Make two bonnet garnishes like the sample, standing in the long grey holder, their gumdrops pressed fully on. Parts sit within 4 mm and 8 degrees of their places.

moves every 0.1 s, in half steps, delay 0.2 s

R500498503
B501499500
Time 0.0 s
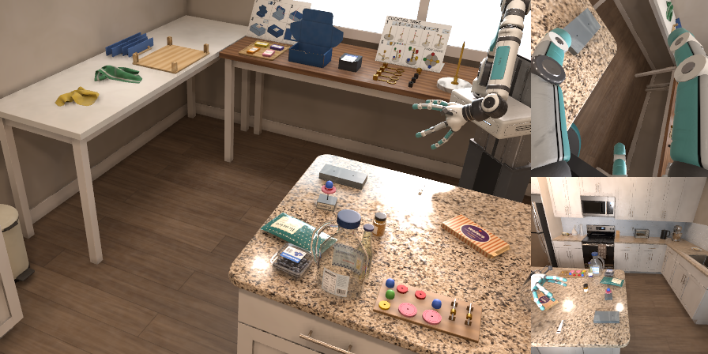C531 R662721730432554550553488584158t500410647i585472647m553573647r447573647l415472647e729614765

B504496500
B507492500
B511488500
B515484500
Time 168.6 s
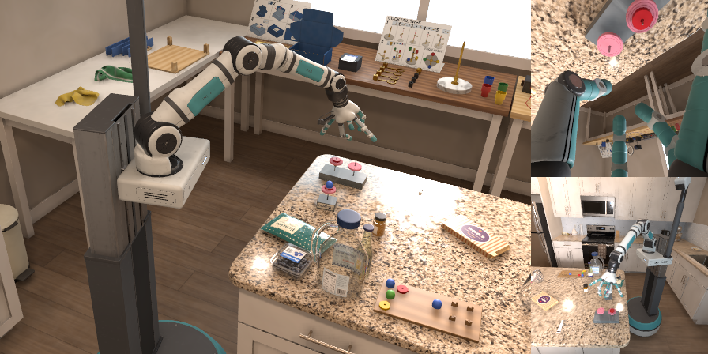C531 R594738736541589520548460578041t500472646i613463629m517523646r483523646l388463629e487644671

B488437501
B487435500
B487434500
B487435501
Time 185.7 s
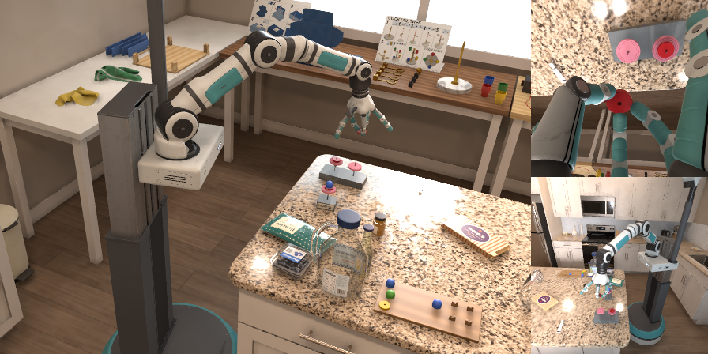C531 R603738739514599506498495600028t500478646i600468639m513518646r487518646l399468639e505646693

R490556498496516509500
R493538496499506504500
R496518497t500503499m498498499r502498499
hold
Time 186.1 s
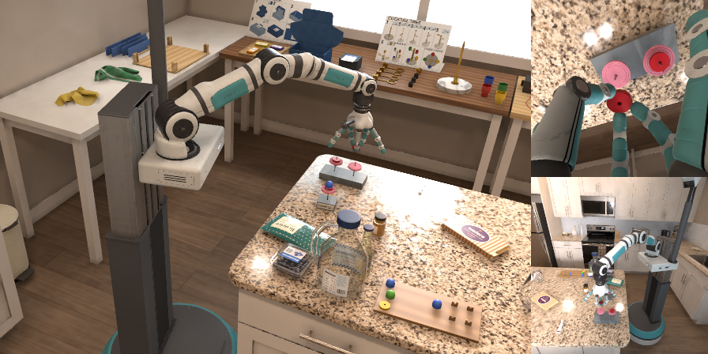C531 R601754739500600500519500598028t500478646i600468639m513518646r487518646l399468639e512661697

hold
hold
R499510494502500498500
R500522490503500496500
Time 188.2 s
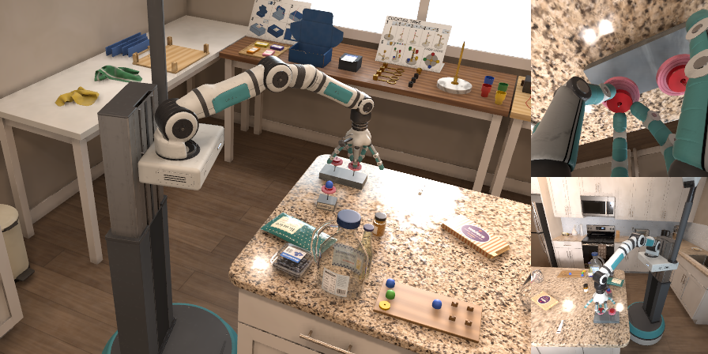C531 R601770738503600502520497598028t500479646i600468639m513518646r487518646l399468639e514667697

hold
Rt500501499m499499499r501499499
Rt500499500m500499500r500499500
Rm500501500r500501500
Rm501501500r499501500
Rt500499500m501502500r499502500
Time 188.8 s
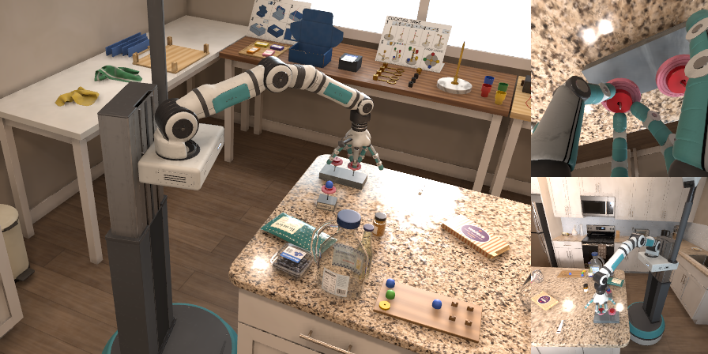C531 R601771739503600503520497598029t500478646i600468639m513518646r487518646l399468639e514667697

hold
Rt500495500i502499499m503504500r497504500l499499499
Rt500495500i507498495l494498495
Ri508497494l491497493
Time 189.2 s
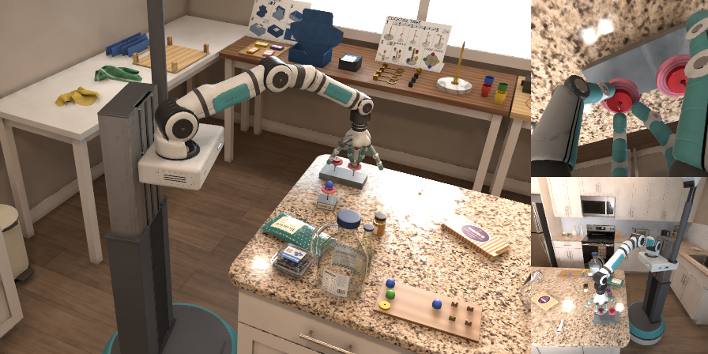C531 R601771739503600503520497598032t500477646i600468639m514520646r486520646l399468639e514667697

Rt500498500i509497493l491497493
Rl493498494
Ri505499496
R496488497
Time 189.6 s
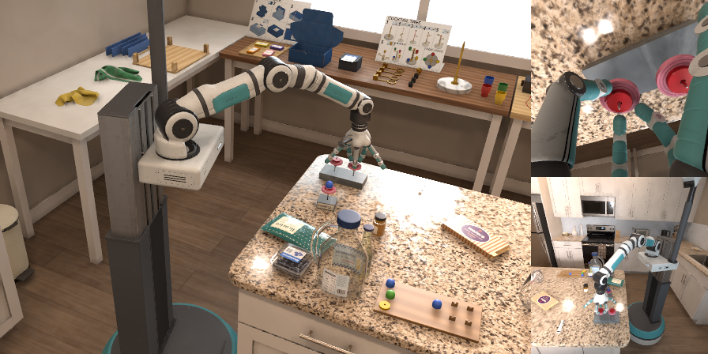C531 R601771739503600503520497598040t500472646i609465632m517523646r484523646l391465632e514667697

R498470498l498499499
R498448500500498498500i501499499
R494432499501496496500
R490414500502490492500
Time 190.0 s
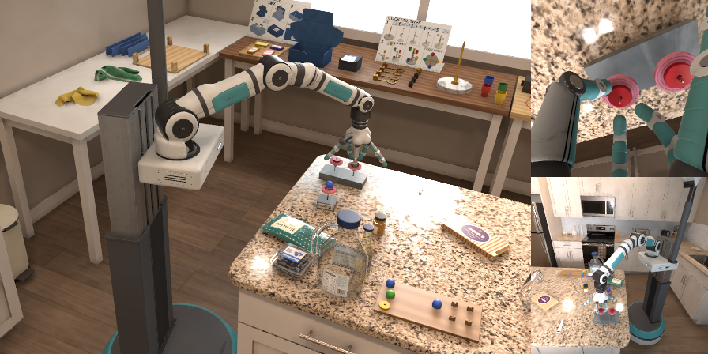C531 R602767739504600503519497598040t500472646i612464630m517523646r484523646l388464629e514665697

R484398501502480488500
R475390501504474482500
R466388497504470478500
R457390493503468478500
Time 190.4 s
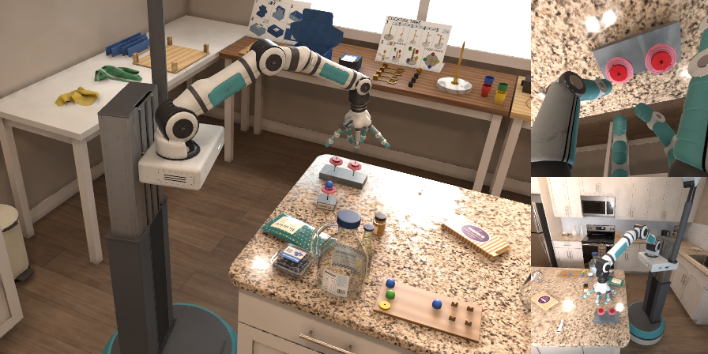C531 R600747739511599505508494599040t500472646i613463629m517523646r484523646l387463629e508652694

R445394489501468478500
R434402482501466478500
R425410478499464477500
R419422475497466477500
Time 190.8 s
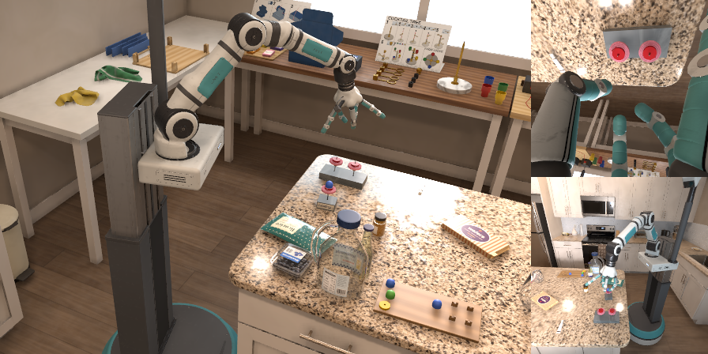C531 R590724738526596511483493598040t500472646i613463629m517523646r484523646l387463629e491629688

R420438473496470479500
R430454473497476485500
R449470479498482489500
R470484488497490493500
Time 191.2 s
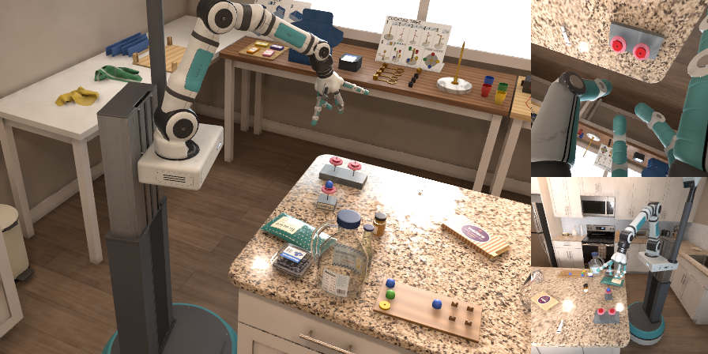C531 R574709733538591518459500591040t500472646i613463629m517523646r484523646l387463629e469614678

R487494495498496498500
hold
hold
hold
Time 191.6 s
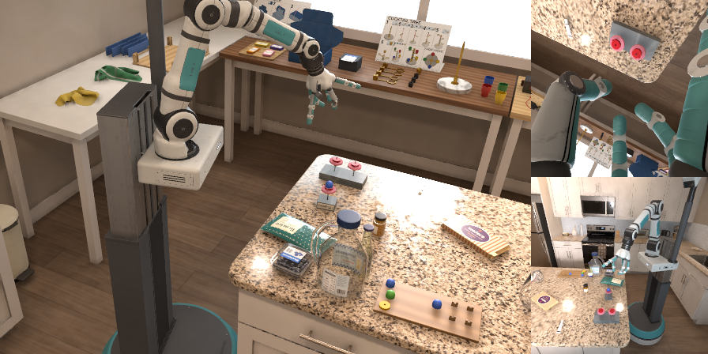C531 R568706731541589519453503588040t500472646i613463629m517523646r484523646l387463629e460610673

B500498500
B498493500
B496485500
B494477500
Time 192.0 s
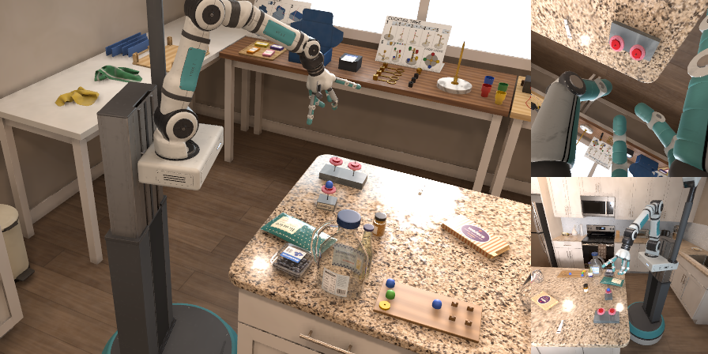C531 R568706731541589519453503588040t500472646i613463629m517523646r484523646l387463629e460610673

B493469501
B491462501
B490456501
B489450501
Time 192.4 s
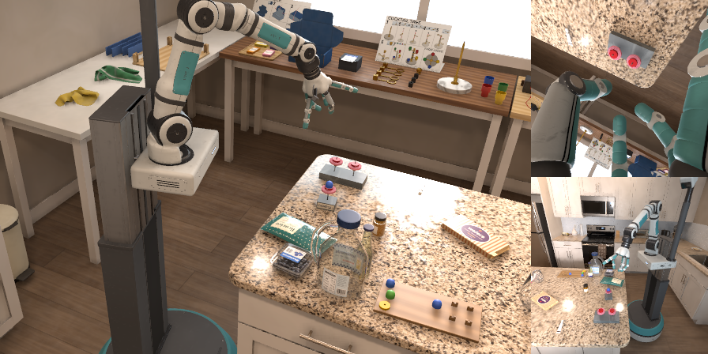C531 R564706720541589519453503588040t500472646i613463629m517523646r484523646l387463629e456610664

B488445501
B486441501
B485439501
B485436501
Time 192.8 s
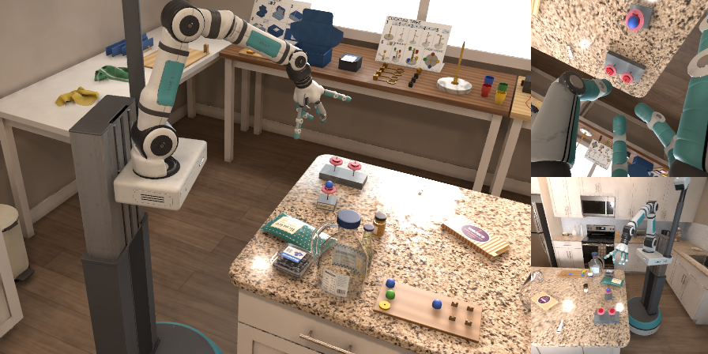C531 R555706699541589519452503588040t500472646i613463629m517523646r484523646l387463629e448610644

B485435500
B484434501
B484435501
B485436501
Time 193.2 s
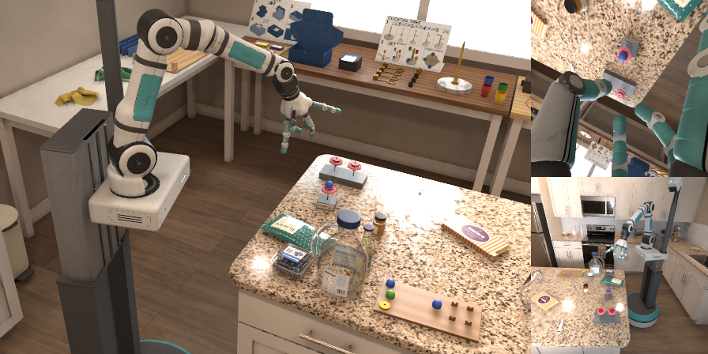C531 R543706673541589519452503588040t500472646i613463629m517523646r484523646l387463629e437610618

B486439501
B487442501
B488447501
B489452501
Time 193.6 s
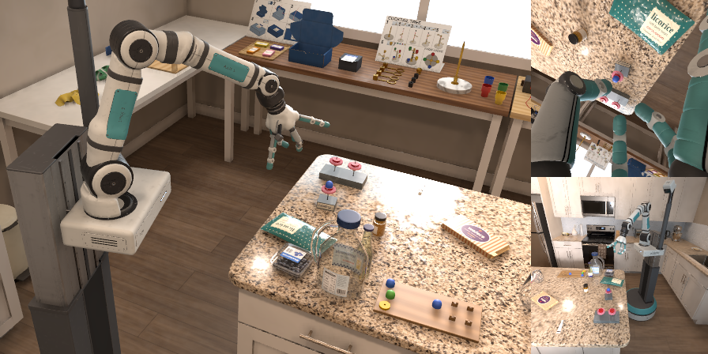C531 R531706648541589520452503588040t500472646i613463629m517523646r484523646l387463629e425610592

B490458500
B491464500
B493471501
B495478501
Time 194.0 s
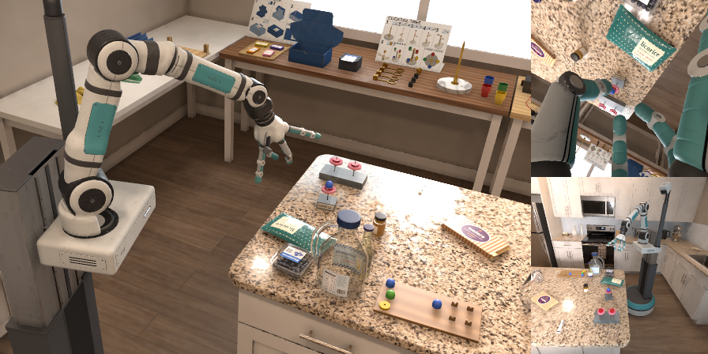C531 R523706629541589520452503588040t500472646i613463629m517523646r484523646l387463629e417610572

B497486500
hold
B503498500
B509497500
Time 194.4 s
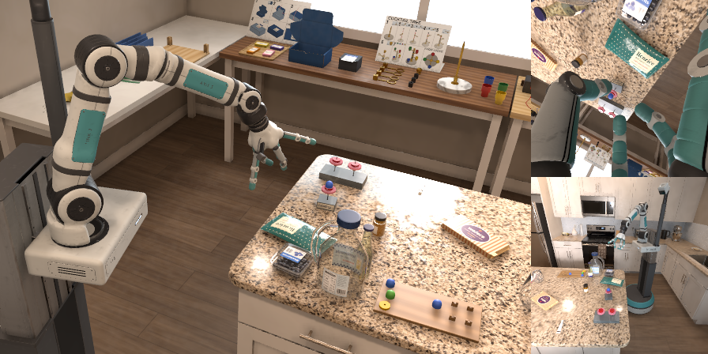C531 R519706620541589520452503587040t500472646i613463629m517523646r484523646l387463629e413610562

B516494500
B523492500
B530489500
B536487501
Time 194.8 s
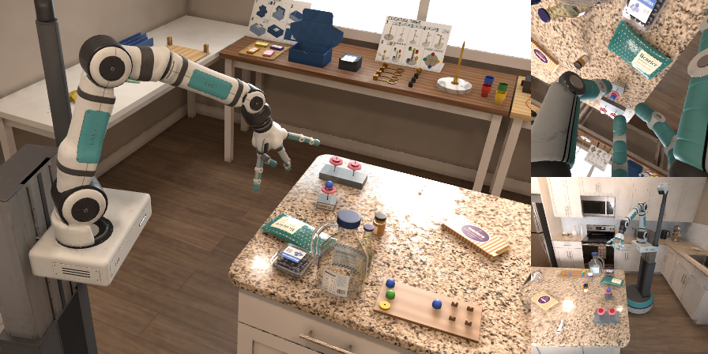C531 R524706619541589520452503587041t500472646i613463629m517523646r484523646l387463629e416610560

B541486501
B545485500
B548483500
B550482501
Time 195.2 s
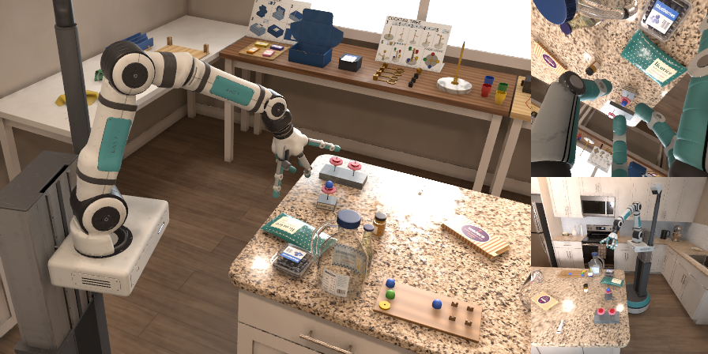C531 R539706611541589520452503587041t500472646i613463629m517523646r484523646l387463629e430610553

B552481501
B553481500
B553481500
B552482500
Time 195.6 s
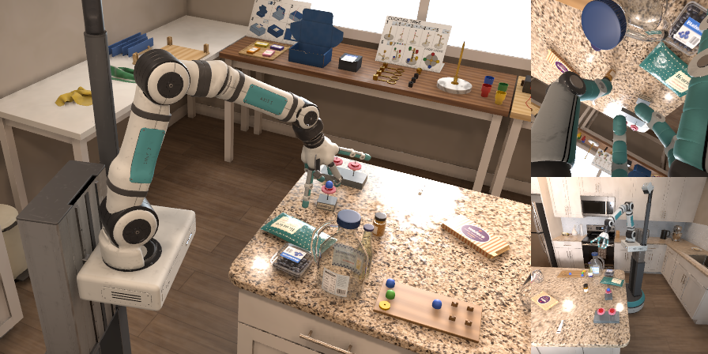C531 R559706599540589520451503587041t500472646i613463629m517523646r484523646l387463629e450610541

B550482501
B547483501
B544485500
B539487500
